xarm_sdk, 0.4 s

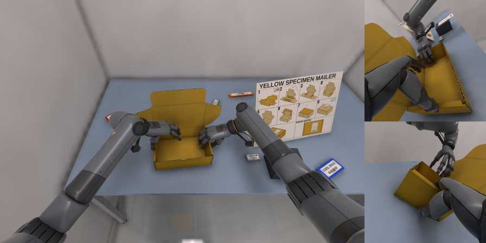R 557 -112 806, -3 33 -94, -7 94 33, 17, tips 17 30 124, 25 64 125, 6 64 124, -14 65 121. L 529 69 880, 6 -12 -99, -42 90 -13, 96, tips 18 10 122, 29 -106 123, 6 -107 124, -18 -107 121. Base. Head 0 50. Camera 126 0 1493, 64 0 -77, 0 -100 0
right.set_servo_cartesian([556.8, -111.5, 806.2, 160.5, -0.1, -175.7])
right.set_gripper_position(149)
right.move_thumb(17.2, 30.3, 123.6)
right.move_index(25.0, 63.6, 124.9)
right.move_middle(5.6, 63.7, 124.4)
right.move_ring(-14.2, 65.3, 120.6)
left.set_servo_cartesian([528.5, 69.2, 879.6, -172.4, 0.2, -155.1])
left.set_gripper_position(850)
left.move_thumb(17.5, 10.1, 122.0)
left.move_index(29.1, -105.9, 123.4)
left.move_middle(5.6, -107.1, 124.5)
left.move_ring(-17.9, -106.5, 120.9)
base.move(0.0, 0.0, 0.0)
head.move(0.1, 50.0)

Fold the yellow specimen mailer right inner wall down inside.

right.set_servo_cartesian([557.3, -111.1, 806.1, 160.4, -0.1, -175.7])
right.set_gripper_position(134)
right.move_thumb(17.0, 32.2, 123.1)
right.move_index(25.0, 64.4, 124.5)
right.move_middle(5.6, 64.7, 124.4)
right.move_ring(-14.2, 66.3, 120.6)
left.set_servo_cartesian([528.2, 68.2, 875.3, -171.7, 0.0, -155.1])
left.move_thumb(18.1, 6.7, 123.3)
left.move_index(29.2, -106.1, 124.0)
left.move_middle(5.6, -106.9, 124.6)
left.move_ring(-18.1, -106.7, 120.9)
